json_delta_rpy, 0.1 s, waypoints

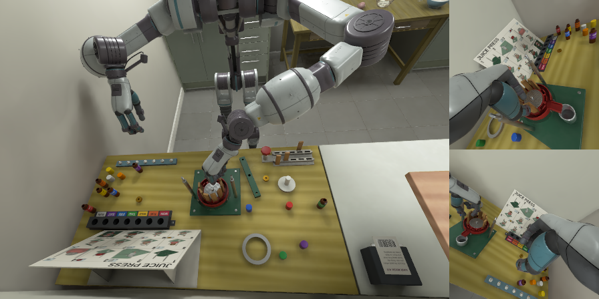R 539 -351 359, 2 0 -100, 100 0 2, 41, tips 21 27 153, 34 89 154, 9 88 155. L 684 -71 174, 4 -2 -100, -71 71 -5, 7, tips 21 -39 153, 23 -77 155, 9 -54 92. Base. Camera 1045 54 899, -55 -12 -82, -2 99 -13

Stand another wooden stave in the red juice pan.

{"right": {"position": {"x": -0.8, "y": -0.4, "z": 0.5}, "rotation": {"roll": 0.0, "pitch": 0.2, "yaw": 0.0}, "thumb": {"thumb_x": -0.2, "thumb_y": 0.2, "thumb_z": 0.1}, "index": {"index_x": -0.1, "index_y": -0.2, "index_z": 0.3}, "middle": {"middle_x": 0.0, "middle_y": 0.2, "middle_z": 0.1}}, "left": {"position": {"x": -31.1, "y": 29.4, "z": 11.1}, "rotation": {"roll": -0.2, "pitch": 0.5, "yaw": 6.1}, "grip": 0.07, "thumb": {"thumb_x": 0.1, "thumb_y": 1.0, "thumb_z": 0.3}, "index": {"index_x": -0.5, "index_y": -0.8, "index_z": 0.0}, "middle": {"middle_x": 0.0, "middle_y": 0.0, "middle_z": 0.2}}, "base": {"forward": 0.1, "left": 0.5, "turn_left": 0.0}}
